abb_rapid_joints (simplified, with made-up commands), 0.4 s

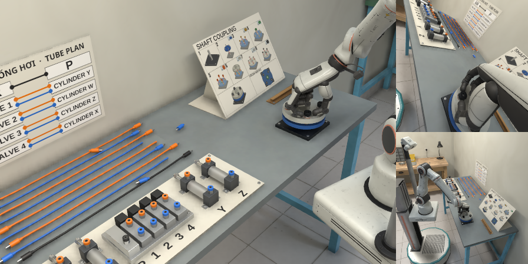R joints 27 8 127 34 60 -134, 482 -59 75, 0 0 -100, 56 83 0, 15, tips 20 40 154, 30 89 156, 9 63 99, -14 59 89, -30 58 80. Torso joints 516. Base. Camera -447 868 880, 73 -39 -56, -50 -87 -4
MoveAbsJ [26.6,8.4,127.0,33.9,60.3,-133.5], v10, fine, tool0;
g_MoveTo 15.4;
Set_thumb [20.0,39.5,154.3];
Set_index [30.4,89.5,156.4];
Set_middle [9.3,63.0,98.7];
Set_ring [-13.7,59.3,88.6];
Set_little [-30.2,57.5,79.8];
Set_torso [515.5];
Set_base [0.0,0.0,0.0];

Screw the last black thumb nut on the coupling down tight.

g_MoveTo 0.0;
Set_thumb [12.0,52.7,153.2];
Set_index [37.6,77.4,154.1];
Set_middle [9.3,63.0,98.8];
Set_ring [-13.7,59.2,88.3];
Set_little [-30.1,57.6,79.4];
Set_base [-0.1,-0.1,0.0];
